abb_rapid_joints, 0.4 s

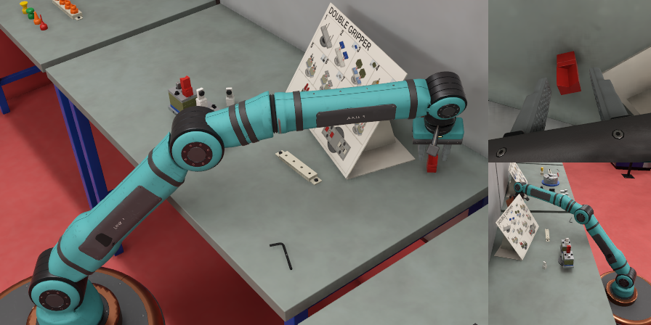R joints 33 40 48 17 89 -82, 912 -483 52, 19 22 -96, -75 66 0, 44. Base. Camera -162 -1376 1119, 41 67 -62, 82 -57 -8
MoveAbsJ [33.4,39.9,48.0,16.9,89.3,-81.7], vmax, fine, tool0;
g_MoveTo 44.0;
Set_base [0.0,0.0,0.0];

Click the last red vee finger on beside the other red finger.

MoveAbsJ [33.4,39.9,48.3,16.9,89.1,-81.7], vmax, fine, tool0;
g_MoveTo 4.0;
Set_base [0.1,-0.1,0.0];
